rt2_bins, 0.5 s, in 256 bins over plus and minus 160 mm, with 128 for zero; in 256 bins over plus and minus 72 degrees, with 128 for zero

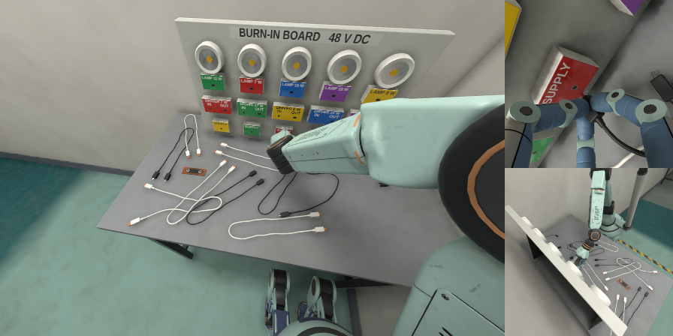R 554 189 862, 80 0 -60, -60 -2 -80, 6, tips 0 -9 141, 13 3 143, -12 3 143. Base. Head 10 54. Camera 74 223 1323, 58 10 -80, 17 -99 0

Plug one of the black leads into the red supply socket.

0 130 128 128 128 127 128 255 128 128 128 128 128 128 128 128 128 128 128 128 128 128
